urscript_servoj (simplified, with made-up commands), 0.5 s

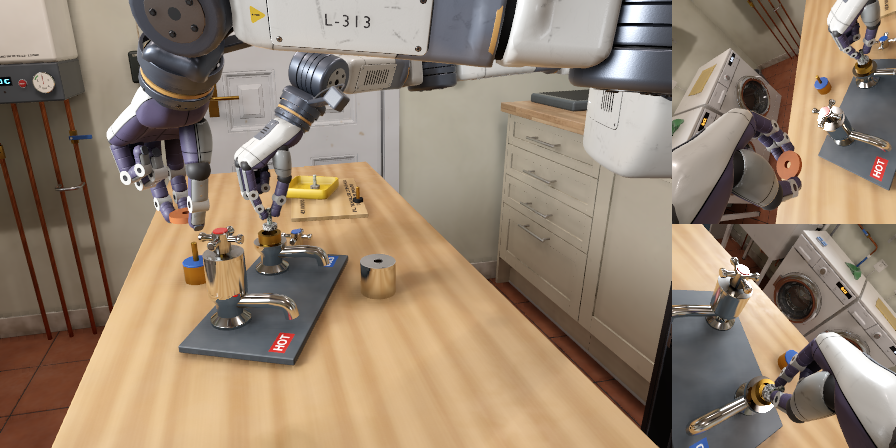R joints 85 -6 -84 56 64 -60 32, 650 178 111, 0 0 -100, 82 57 0, 0, tips 15 36 124, 17 54 126, 7 44 67, -9 40 59, -21 40 54. L joints 103 58 -99 59 119 -67 -43, 649 446 202, 0 0 -100, -77 64 0, 27, tips 15 -24 124, 24 -66 125, 6 -66 126, -10 -43 56, -22 -42 51. Torso joints 702. Base. Camera 412 912 368, 17 -92 -35, -99 -16 -4
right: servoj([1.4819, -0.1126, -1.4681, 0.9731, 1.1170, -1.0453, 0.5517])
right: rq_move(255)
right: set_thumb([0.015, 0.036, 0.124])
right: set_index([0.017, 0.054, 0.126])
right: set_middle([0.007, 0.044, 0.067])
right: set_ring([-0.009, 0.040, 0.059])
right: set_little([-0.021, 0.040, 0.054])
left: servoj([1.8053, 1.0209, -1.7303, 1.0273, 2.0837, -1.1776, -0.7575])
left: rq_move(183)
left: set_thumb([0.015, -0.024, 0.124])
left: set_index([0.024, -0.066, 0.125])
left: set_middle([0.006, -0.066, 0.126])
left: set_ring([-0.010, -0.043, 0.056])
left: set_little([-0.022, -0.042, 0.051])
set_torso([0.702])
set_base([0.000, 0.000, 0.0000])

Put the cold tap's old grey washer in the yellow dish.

right: servoj([1.5036, 0.2247, -1.4804, 1.3362, 1.0463, -1.1430, 0.7880])
right: set_thumb([0.017, 0.045, 0.121])
right: set_index([0.018, 0.046, 0.122])
right: set_middle([0.007, 0.045, 0.062])
right: set_ring([-0.010, 0.041, 0.057])
right: set_little([-0.021, 0.041, 0.051])
left: servoj([1.8016, 1.0233, -1.7266, 1.0290, 2.0821, -1.1767, -0.7582])
left: rq_move(223)
left: set_thumb([0.015, -0.034, 0.122])
left: set_index([0.023, -0.062, 0.124])
left: set_middle([0.006, -0.061, 0.125])
set_torso([0.703])
set_base([0.000, 0.000, 0.0003])
